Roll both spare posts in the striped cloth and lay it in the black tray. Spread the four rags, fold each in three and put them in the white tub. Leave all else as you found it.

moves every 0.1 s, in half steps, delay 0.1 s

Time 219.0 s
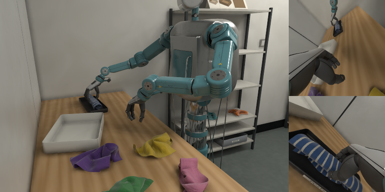C517 R402619637497600498411496455039t515521624i522575625m504575625e492551662 L486604506500600500579500438033t515477624i521429626m504429625e568550459

R490518495
R490516495
R492516496
R492514496
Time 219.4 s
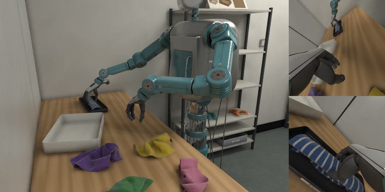C517 R399623636497600498411496455039t515521624i522575625m504575625e489552656 L486604506500600500579500438033t515477624i521429626m504429625e568550459

R496514496
R496508498
hold
R500500500
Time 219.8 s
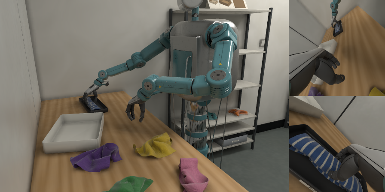C517 R398626635497600498411496455039t515521624i522575625m504575625e487552652 L486604506500600500579500438033t515477624i521429626m504429625e568550459

hold
hold
hold
R500502500
R500504500t501522495
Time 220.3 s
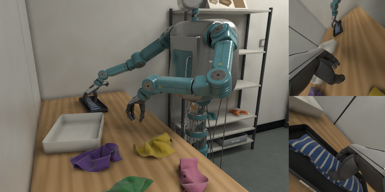C517 R398626635496600498411496455039t515521624i522575625m504575625e487552652 L486604506500600500579500438033t515477624i521429626m504429625e568550459

Rt501516497i499488498m500494499
Rt500505499i499496499m500498499
Rt500497500i500501500m500501500
R502502502
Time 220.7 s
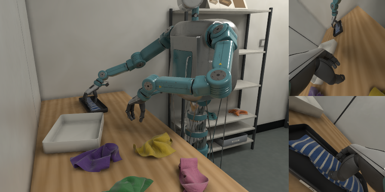C517 R398626635496600498411496455039t515520624i521575626m504575625e486551651 L486604506500600500579500438033t515477624i521429626m504429625e568550459

Rt500493500i500505500m500504500
R502500502t500495500
Rt500497500i500503500
R504496502
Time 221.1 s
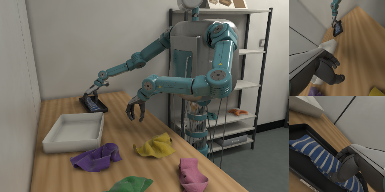C517 R399626635496600498411496455049t515515624i521579625m504579625e487552651 L486604506500600500579500438033t515477624i521429626m504429625e568550459

R504478502i500499500
R504458502m500499500
R506448502
R510448501500498498500t500501500m501500500
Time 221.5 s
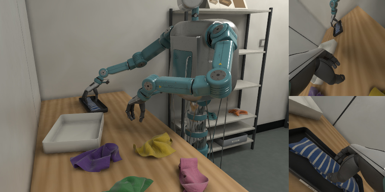C517 R399620636496600499411496455049t515515624i521579625m504579625e489552657 L486604506500600500579500438033t515477624i521429626m504429625e568550459

R518450497500494498500m500499500
R530452492500490500500m501500500e521482553
R545456484500488500500t500504500i500497500m500498500
R559458473498488500500t500502500i500498500
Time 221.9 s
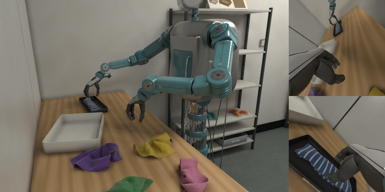C517 R404610635496600499413496451048t515515624i521579625m504578625e492549667 L486604506500600500579500438033t515477624i521429626m504429625e568550459

R570460462498486498500t500504500i500497500
R576462458500486498500t500499500i500499500
R576464456500486500500t499500500m500499500
R574468458500486500500t499500500i500499500
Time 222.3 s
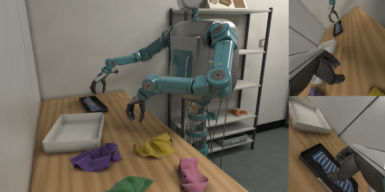C517 R419602627497600499418497443044t515518624i521576625m504577625e499545678 L486604506500600500579500438033t515477624i521429626m504429625e568550459

R570470458500486498500i500499500
R566472458500488496500t500501500
R562474459500488496500m500499500
R560476461502488498500m499500500
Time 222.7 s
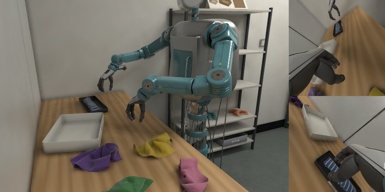C517 R433596619498600499423497436043t515518624i521575625m504576625e504541684 L486604506500600500579500438033t515477624i521429626m504429625e568550459

R558478459500490498500m500499500
R558482461500490498500i500499500
R554484463502490498500
R550486463502492498500
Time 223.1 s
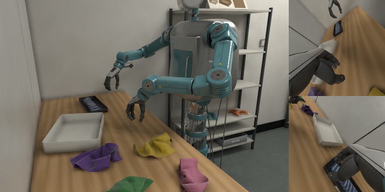C517 R445591610499600499428499430042t515518624i521574625m504575625e505539686 L486604506500600500579500438033t515477624i521429626m504429625e568550459

R546490466500492498500t500501500m500499500
R538492470500494498500
R523496483
hold
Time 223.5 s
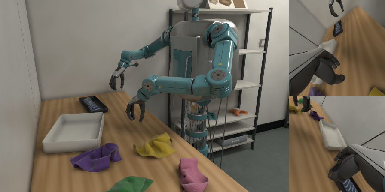C517 R454589604500600500432500427040t515519624i521574625m504574625e505540686 L486604506500600500579500438033t515477624i521429626m504429625e568550459

hold
R500500500500498500500
hold
hold
B499503500
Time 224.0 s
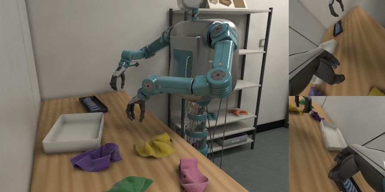C517 R455589604500600500432500427040t515519624i521574625m504574625e505541686 L486604506500600500579500438033t515477624i521429626m504429625e568550459

B497514500
B493528500
B489541501
B487551501
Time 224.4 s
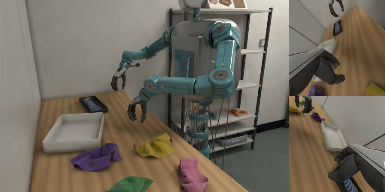C517 R458590599500600500432500427040t515519624i521574625m504574625e509540681 L489604501501600500579500438033t515477624i521429626m504429625e572550454

B486556501
B486556501
B487553501
B488545500
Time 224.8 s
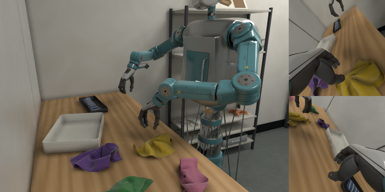C517 R472589579500600500432500426040t515519624i521574625m504574625e523541661 L504604481500600500579500439033t515477624i521429626m504429625e587550435

B491534500
B495521500
hold
hold
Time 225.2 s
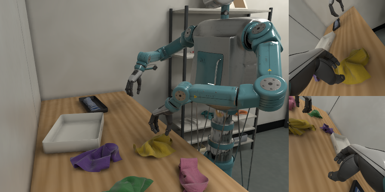C517 R482589566500600500432500426040t515519624i521574625m504574625e532541648 L514604468500600501579500439033t515477624i521429626m504429625e597550421

hold
hold
hold
hold
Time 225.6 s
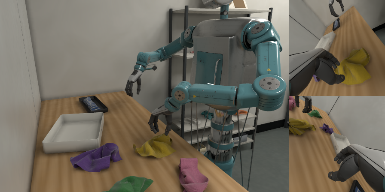C517 R482589566500600500432500426040t515519624i521574625m504574625e532541648 L514604468500600500579500439033t515477624i521429626m504429625e596550422

hold
hold
hold
R503500476t500501500 L502504500500492500500
